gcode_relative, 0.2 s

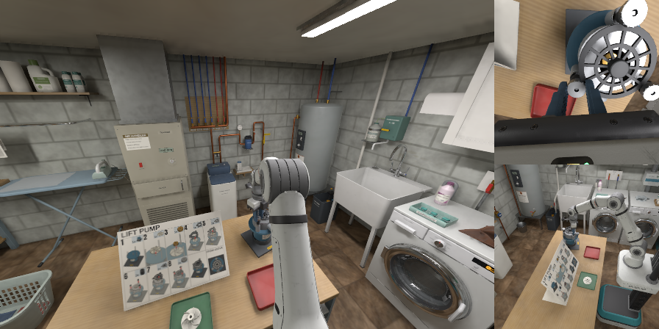R 620 -140 211, 0 0 -100, 38 -92 0, 26. Base. Camera 12 121 780, 87 -29 -39, -32 -95 0

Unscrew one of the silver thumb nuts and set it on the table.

G91 G1 X0.0 Y-0.1 Z0.0 A0.4 B-0.1 C23.8 S0.1
